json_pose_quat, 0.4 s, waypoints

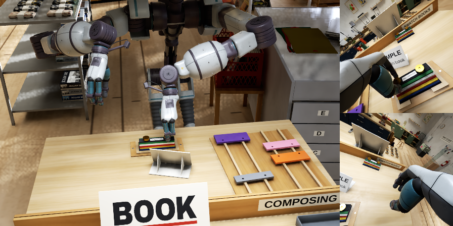R 691 -403 275, 1 0 -100, 90 -44 1, 42, tips 21 27 154, 34 89 155, 9 89 155. L 703 -145 73, 0 0 -100, -100 5 0, 11, tips 22 -36 153, 24 -80 154, 9 -55 87. Base. Camera 2137 -360 1022, -85 14 -50, 17 99 -2
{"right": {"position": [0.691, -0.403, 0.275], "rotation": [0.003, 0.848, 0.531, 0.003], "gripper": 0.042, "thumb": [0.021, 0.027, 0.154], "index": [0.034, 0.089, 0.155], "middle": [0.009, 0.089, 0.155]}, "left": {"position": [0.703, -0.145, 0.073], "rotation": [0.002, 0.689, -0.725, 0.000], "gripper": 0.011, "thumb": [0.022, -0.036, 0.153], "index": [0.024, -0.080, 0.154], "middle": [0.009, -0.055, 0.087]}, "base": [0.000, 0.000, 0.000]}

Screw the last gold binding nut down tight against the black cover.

{"right": {"middle": [0.009, 0.090, 0.154]}, "left": {"gripper": 0.000, "thumb": [0.020, -0.053, 0.149], "index": [0.027, -0.064, 0.150]}}
